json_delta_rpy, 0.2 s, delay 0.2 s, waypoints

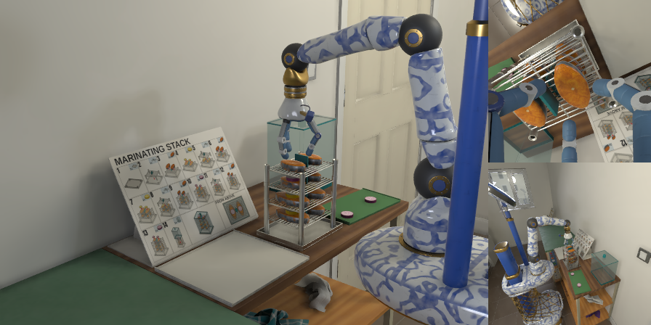R 440 62 253, 0 0 -100, 85 52 0, 61, tips 0 -38 146, 33 19 147, -33 19 146. Base. Camera -463 1278 704, 63 -71 -30, -75 -66 -1

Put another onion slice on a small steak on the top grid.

{"arm": {"position": {"x": 0.2, "y": 0.1, "z": 10.6}, "rotation": {"roll": 0.0, "pitch": 0.1, "yaw": -0.2}, "grip": 0.62, "thumb": {"thumb_x": 0.0, "thumb_y": -20.7, "thumb_z": 4.1}, "index": {"index_x": 18.1, "index_y": 10.1, "index_z": 3.1}, "middle": {"middle_x": -17.8, "middle_y": 10.6, "middle_z": 3.1}}, "base": {"forward": 0.3, "left": 0.4, "turn_left": 0.0}}
